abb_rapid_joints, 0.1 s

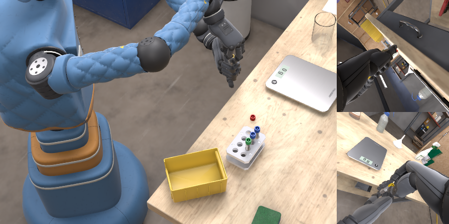R joints 118 19 -108 81 77 -98 114, 626 -176 125, 0 0 -100, 54 -84 0, 7, tips 17 34 124, 24 58 124, 6 57 123, -14 43 56. L joints 94 -1 -116 58 70 22 -69, 674 -183 63, 85 -53 0, 53 84 14, 0, tips 67 -95 79, 25 -54 79, 6 -54 82, -14 -52 80. Torso joints 306. Camera 314 -1375 1409, 5 62 -78, 98 -17 -7
T_ROB_R: MoveAbsJ [117.5,19.3,-108.0,80.6,76.9,-98.1,114.0], vmax, fine, tool0;
T_ROB_R: g_MoveTo 7.0;
T_ROB_R: Set_thumb [17.4,33.6,123.7];
T_ROB_R: Set_index [24.5,57.6,124.3];
T_ROB_R: Set_middle [5.6,56.5,123.3];
T_ROB_R: Set_ring [-13.6,42.8,56.5];
T_ROB_L: MoveAbsJ [93.6,-0.6,-116.4,58.4,70.4,22.5,-68.8], vmax, fine, tool0;
T_ROB_L: g_MoveTo 0.0;
T_ROB_L: Set_thumb [66.8,-94.8,79.2];
T_ROB_L: Set_index [25.4,-53.6,78.5];
T_ROB_L: Set_middle [5.6,-53.9,82.0];
T_ROB_L: Set_ring [-13.9,-52.0,79.5];
Set_torso [306.4];

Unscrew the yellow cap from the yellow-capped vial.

T_ROB_R: MoveAbsJ [117.4,19.2,-108.0,80.6,76.8,-98.0,114.0], vmax, fine, tool0;
T_ROB_R: g_MoveTo 0.0;
T_ROB_R: Set_thumb [19.2,54.7,115.7];
T_ROB_R: Set_index [23.4,46.7,120.1];
T_ROB_R: Set_middle [5.6,45.5,117.8];
T_ROB_R: Set_ring [-13.5,42.8,56.5];
T_ROB_L: MoveAbsJ [92.3,-1.4,-114.9,55.9,65.1,22.1,-64.8], vmax, fine, tool0;
T_ROB_L: Set_thumb [66.3,-94.9,79.6];
T_ROB_L: Set_index [25.4,-53.2,78.9];
T_ROB_L: Set_middle [5.6,-53.8,82.6];
T_ROB_L: Set_ring [-13.9,-51.3,78.0];
